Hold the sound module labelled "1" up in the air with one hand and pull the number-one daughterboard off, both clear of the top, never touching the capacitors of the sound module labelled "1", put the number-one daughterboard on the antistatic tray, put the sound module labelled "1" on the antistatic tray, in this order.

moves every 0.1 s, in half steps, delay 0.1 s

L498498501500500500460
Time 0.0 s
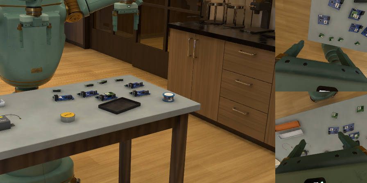C518 R396590675500600501582500557110e325537662 L492583743499600500419499442110e490542814

R503500501502502499500 L495500493500502500460
R509504501504506499500 L491504482498504501460
R523510499508514499500 L481510462496508500481
R538514498513522499500 L469518441492512501500
R546518497516528498500 L462524425490516502500
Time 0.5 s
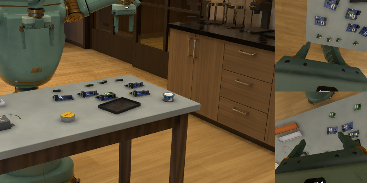C518 R399592675500600506586497551110e328538661 L488584737499600497416498446070e490542810

R548522496518530495500 L457528418489518500500
R550522496518530495500 L457532416489518500500
R551522498518532495500 L457534416489518500500
R551524499518532495500 L457538416487518501500
R551526498518530495500 L455542417487518501500
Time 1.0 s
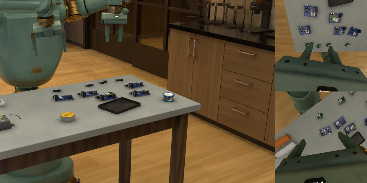C518 R413598674507597521597488522110e337546660 L477593714497599490408494461051e491543792

R552526497518530495500 L457546416487516501500
R552528497518532495500 L457548416487516501500
R551528498518532495500 L461544427489516500500
R551528498518532495460 L469538441492514501500
R551530498518530495460 L478526459494510500500
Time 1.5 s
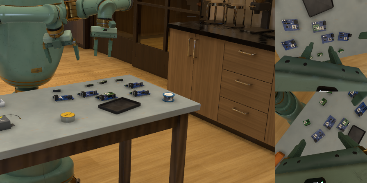C518 R428605673518592534598484491110e346557661 L467606693495598481403490476051e488551774

R551530498518532495460 L487514477
R551530499518532497479 L494506490496502500500
R553532499518532495500
R552534497516532496500
R551532498518532495500
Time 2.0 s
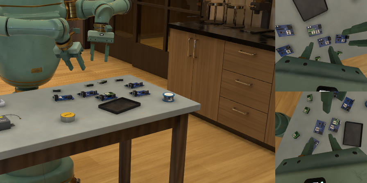C518 R442614672532585542590486460049e354567664 L464609688494598479403489480051e486554769

R551534498518532495500
R552536497518530495500
R552536497516530496500
R552536497516532496500
R546536497516530496500
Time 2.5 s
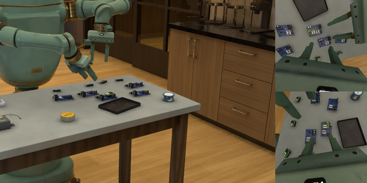C518 R457624671546577545574494434049e363578669 L464609688494597479403489480051e486554769

R540532497514526497500
R531522497509520496500
R521514498505514496500
R511506500
R504502499500502500500
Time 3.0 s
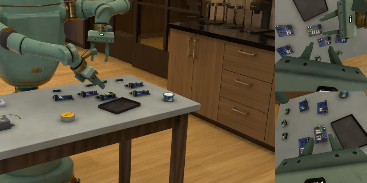C518 R465631670556571543560500420049e369584676 L464609688494597479403489480051e486554769

R500498500
hold
hold
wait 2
L499498503
R500496500
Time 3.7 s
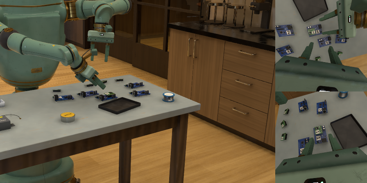C518 R466631670556571542560500420049e369584676 L464609688494597479403489480051e486554769

hold
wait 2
L498496501
R499498503e492506490 Le499496498
R498496501e488510481 Le502500499
Re487514477 Le504508499
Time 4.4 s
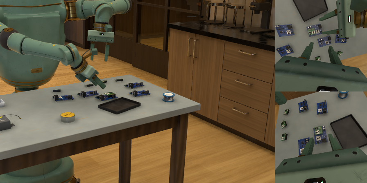C518 R466631670556571542560500420049e369584676 L464609688494597479403489480051e486554769

R500496500e488516475 L500496500e506512498
Re487518473 L499496503e506514498
Re489522472 Le506516498
R500496500e489522472 Le507518495
Re491524471 Le507518495
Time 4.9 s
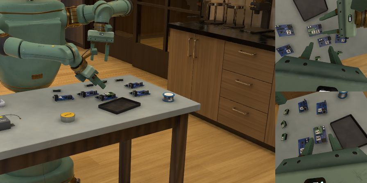C518 R466631670556571542560500420049e366589668 L464608688494597478403489480051e488557769

Re491524471 Le507518495
Re494522474 Le507518495
Re495520476 L501500502e504518494
R501498502501500497500e496518480 Le504516494
Re498518484 Le504516494
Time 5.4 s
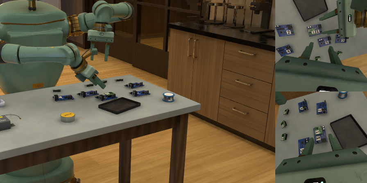C518 R466631670556571542560500420049e364595661 L464608688494597478403489480051e490563768

R499498503500500500500e499514487 L498500501e502512495
R498502501e500512489 Le502510495
Re500508494
hold
hold
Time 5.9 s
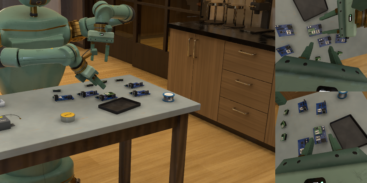C518 R466631670557571542560500420049e364599657 L464609688494597478403489480051e491566767

R499500503
hold
hold
R501506502500500500480
R503516501
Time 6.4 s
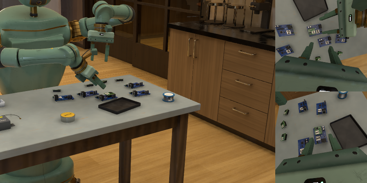C518 R466631670557571542560500420049e364599658 L464609688494597478403489480051e491566767

R505534502
R508548503500498500500
R508548503
R506538504
R501524502
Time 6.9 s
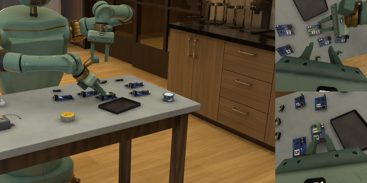C518 R468640670556571543561500421029e366604659 L464609688494597478403489480051e491566767

R500512500
hold
hold
R499500503500500500480
hold
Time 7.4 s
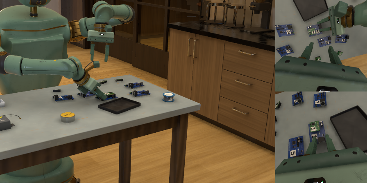C518 R468644670556571543561500421029e366606660 L464609688494597478403489480051e491566767

hold
hold
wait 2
R501492502500500500500
R501480502
R498460501
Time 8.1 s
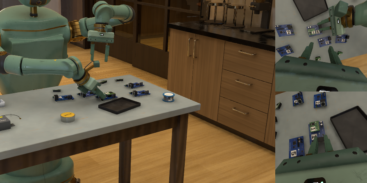C518 R468643670556571543561500421020e366606660 L464609688494597478403489480051e491566767

R496446500500502500500
R487442499498508501500
R478444498499516503500 L499500498
R467450498498524505500 L498498488
R459454499496530506500 L493498477502498499500
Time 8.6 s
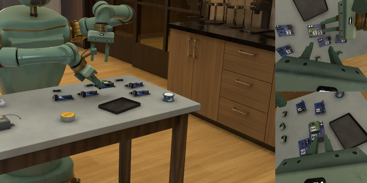C518 R464629670559572537553500415020e362599657 L464609688494597478403489480051e491566767

R452456499496532506500 L493500464
R452458497496532506500 L492500456
R460464496496528506500 L492500458
R468470500498522505500 L493498464
R478480500499516503500 L494498474
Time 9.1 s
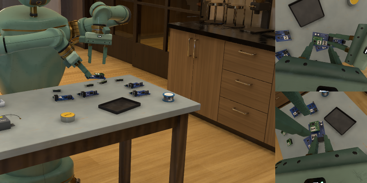C518 R453619669562577516527498404020e349588651 L462609677494598480403489479051e486566757

R487488499499510503500 L497498486
R494492500 L498500494
hold
hold
hold
R499500503 L503504501
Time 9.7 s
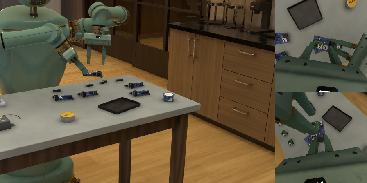C518 R450617669562578512521498402020e346585650 L462609674494598479403489479051e484566754

L504512500
L506522498
L506528498498502501500
L505528496
L503524497
